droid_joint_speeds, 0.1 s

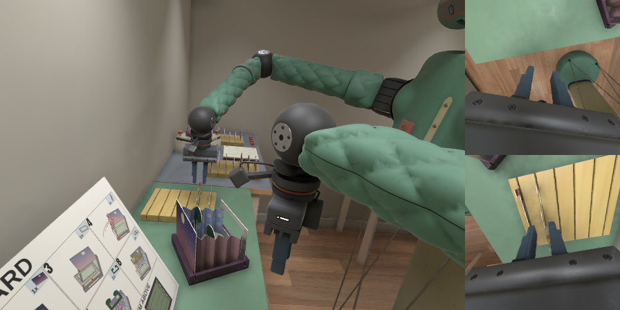R joints 103 39 -118 107 -86 68 -26, 747 -154 126, 0 0 -100, 100 0 0, 22. L joints 77 71 -77 131 -93 94 -146, 577 333 224, 0 0 -100, -43 -90 0, 30. Torso joints 714. Camera 694 681 519, -6 -94 -33, -100 3 8

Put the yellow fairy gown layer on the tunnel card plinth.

[-0.01, 0.05, -0.01, 0.01, -0.03, -0.02, 0.04, 0.80, 0.00, 0.00, 0.00, 0.00, 0.00, 0.00, -0.01, 0.73, 0.000]
